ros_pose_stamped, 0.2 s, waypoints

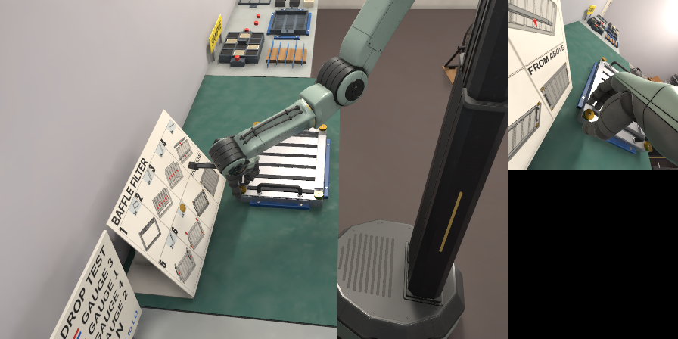R 496 277 61, 0 -2 -100, 3 -100 2, 39, tips 19 27 149, 31 86 150, 8 86 150, -13 49 79. Base. Camera 160 1151 976, 23 -70 -67, -96 -26 -6
pose: {position: {x: 0.4960, y: 0.2765, z: 0.0606}, orientation: {x: 1.000, y: 0.014, z: 0.002, w: 0.010}}
gripper: {position: 0.0394}
thumb: {thumb_x: 0.0190, thumb_y: 0.0271, thumb_z: 0.1488}
index: {index_x: 0.0312, index_y: 0.0856, index_z: 0.1501}
middle: {middle_x: 0.0080, middle_y: 0.0856, middle_z: 0.1498}
ring: {ring_x: -0.0133, ring_y: 0.0485, ring_z: 0.0792}
base: {forward: 0.0000, left: 0.0000, turn_left: 0.000}

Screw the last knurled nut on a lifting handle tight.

pose: {position: {x: 0.4966, y: 0.2798, z: 0.0874}, orientation: {x: 1.000, y: 0.014, z: 0.020, w: 0.003}}
gripper: {position: 0.0580}
thumb: {thumb_x: 0.0190, thumb_y: 0.0170, thumb_z: 0.1488}
index: {index_x: 0.0312, index_y: 0.0950, index_z: 0.1501}
middle: {middle_x: 0.0080, middle_y: 0.0956, middle_z: 0.1498}
ring: {ring_x: -0.0133, ring_y: 0.0486, ring_z: 0.0793}
